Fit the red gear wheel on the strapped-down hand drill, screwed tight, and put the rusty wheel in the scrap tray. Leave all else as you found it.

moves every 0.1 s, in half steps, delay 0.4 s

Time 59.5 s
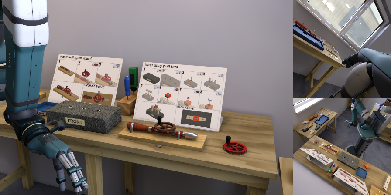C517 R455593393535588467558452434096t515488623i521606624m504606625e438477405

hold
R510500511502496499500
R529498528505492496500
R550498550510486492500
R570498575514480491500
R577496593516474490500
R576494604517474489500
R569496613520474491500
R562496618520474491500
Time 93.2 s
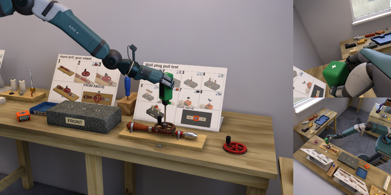C517 R518570530559556558570501428036t516520624i522572625m505571625e394492516

R499506498
R499502498
R500500500
R502498499
hold
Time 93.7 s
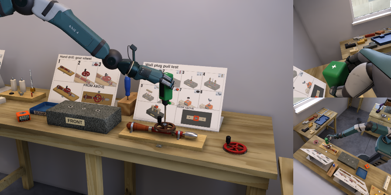C517 R518570530559556558570502428036t516521624i522572625m505571625e394492516

hold
hold
R501498497
hold
hold
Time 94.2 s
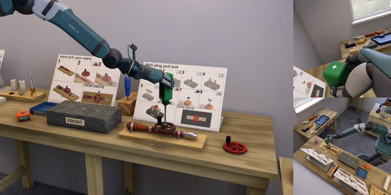C517 R518569530558557558570502428036t515521624i522572625m504572625e394491516

R499496496
hold
R501496497
hold
R499496498
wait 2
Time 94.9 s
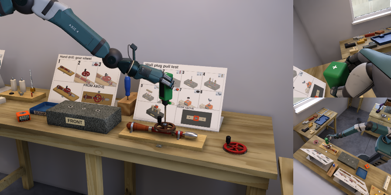C517 R518569530558557558570502428036t514521624i522572625m504572626e394491516

R501496496
hold
R499494498t502533490m500487495
hold
hold
R500498500t506533490
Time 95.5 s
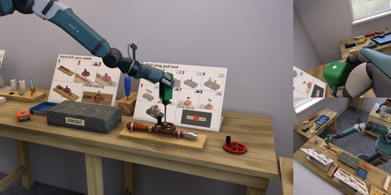C517 R518569530558557558570502428036t514521624i522572625m504572626e394491516

hold
Rt508534489
hold
hold
R497474499
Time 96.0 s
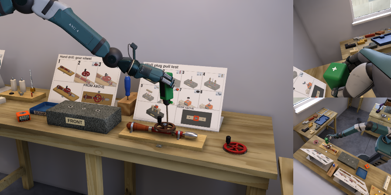C517 R519568530558557558570502428036t511521624i522571625m504572625e394490516

R499450503
R494434519501498502500
R487430539504496505500
R479432559505494507500
R469444573505492507500t507534489i498479494
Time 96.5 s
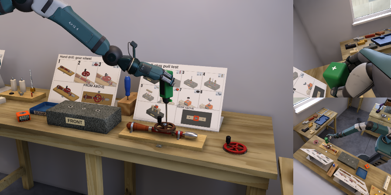C517 R519565530558556558570502428036t513520624i522571625m504572625e394489516

R457454580504490505500
R447464581501488504500
R439470584501486502500
R435472585500486500500
R433472586500486500500
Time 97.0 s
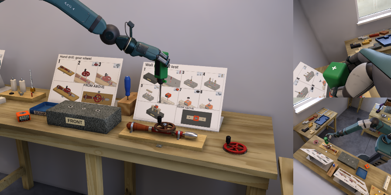C517 R513549544553557563573507432036t514520624i521572625m504572625e388475520

R433474586500484500500
R434474588500484500500
R434474588500484500500
R435474590500484500500
R437474591501484502500
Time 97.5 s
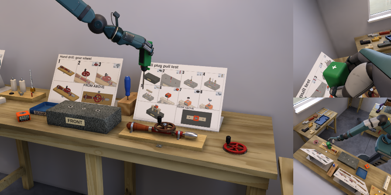C517 R496541567544557569581508442036t515520624i520572625m504571625e379462528

R450478597501484502500
R463480603500482500500
R481488607500484500500
R499494609500486500500
R512508604500488500500
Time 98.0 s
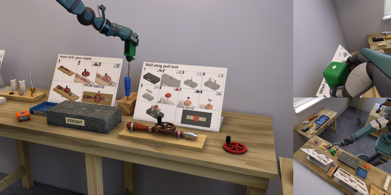C517 R479534590533557575589508454036t516520624i520572625m504571625e370453535

R517524594500490500500
R515548571500492500500
R513568548
R513580529502498499500
R511584517
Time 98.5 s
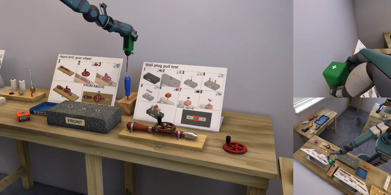C517 R478534616523558578594508466036t516520624i520572625m504571625e371460546

R507578508
R504568501
R505554496
R502542495
R501522497t503534489m501488496
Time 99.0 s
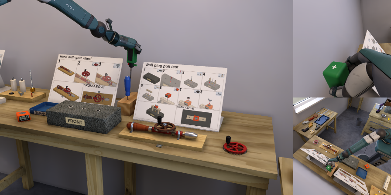C517 R481554630520558579595509470036t516520624i520572625m504571625e378478554

hold
R499498498
hold
R499500498499500498500
R499502498499498492500
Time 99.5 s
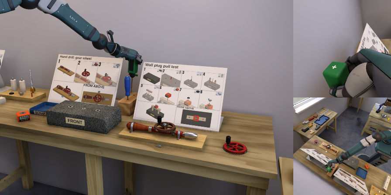C517 R482566630520557580595508470036t515520624i520572625m504571625e381487556

R499506496499496485500
R499504496
hold
hold
hold
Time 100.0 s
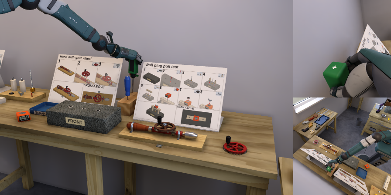C517 R482566630521557580595506471036t515520624i520572625m504571625e381488556

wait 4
R498506501
R499512503
R499516503
R500514500
R499508498
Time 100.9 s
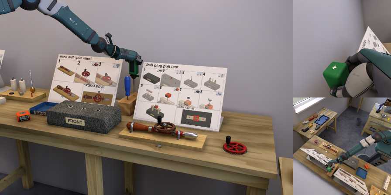C517 R482567629522556580596502472036t515520624i520572625m504571625e381489556

hold
hold
R499514498
R499532498
R499548498
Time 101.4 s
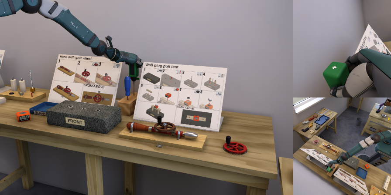C517 R483571630522556580596502472036t515520624i520572625m504571625e382492556

R499550498
R497544499
R499532498
R499518498
hold
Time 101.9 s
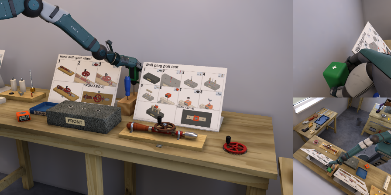C517 R483577630522556580596502472036t515520624i520572625m504571625e383497557

hold
hold
Rt502518496i500489498m500494498
Rt500501500i500499500m500499500
Rt500498500i500502500m500502500
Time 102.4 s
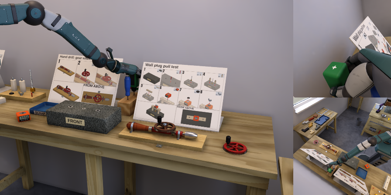C517 R482585630522556580596502472036t515520624i520572625m504571625e384503557

Rt500496500i500504500m500504500
Rt501491500i500510500m500510500
Ri500509500m500509500
Rt501496500i500505500m500505500
hold
R494496494t500502500i500499500
R488488483
